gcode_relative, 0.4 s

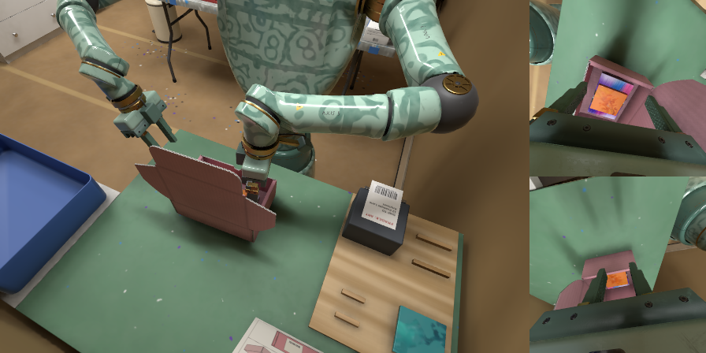R 450 -148 950, -2 38 -92, -100 -6 0, 40. L 463 113 950, 5 -3 -100, 97 23 4, 103. Base. Camera 779 269 1474, -53 -23 -81, -42 91 1

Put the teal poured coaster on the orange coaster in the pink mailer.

T2 G91 G1 X-11.2 Y112.1 Z1.7 A-2.2 B-1.8 C15.0 S109.6
